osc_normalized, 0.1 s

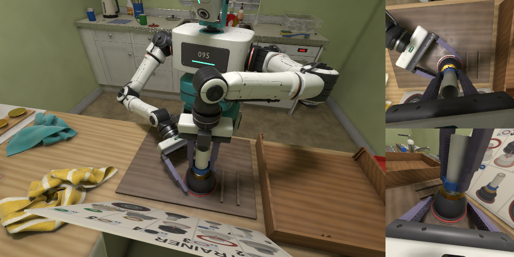R 524 141 846, 44 80 -41, 87 -49 0, 112. L 522 144 926, 0 -1 -100, -29 96 -1, 51. Base. Camera 847 240 1357, -70 -28 -66, -39 92 3

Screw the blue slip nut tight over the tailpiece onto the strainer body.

[0.000, 0.000, 0.000, 0.000, 0.000, 0.000, -0.60, -0.001, 0.004, 0.000, -0.001, 0.000, -0.316, 0.36, 0.000, 0.000, 0.000]
